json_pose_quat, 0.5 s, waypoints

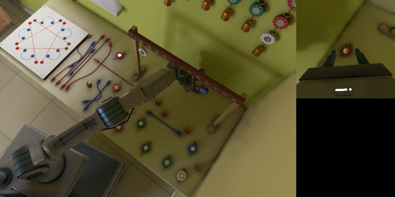R 726 -454 58, 27 -50 -82, -88 -47 0, 61. Base. Camera 188 -454 1131, 32 17 -93, 45 -90 -1
{"arm": {"position": [0.726, -0.454, 0.058], "rotation": [0.153, 0.820, -0.490, 0.255], "gripper": 0.061}, "base": [0.000, 0.000, 0.000]}

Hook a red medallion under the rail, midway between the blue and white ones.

{"arm": {"position": [0.732, -0.467, 0.017], "rotation": [0.152, 0.820, -0.489, 0.256]}}
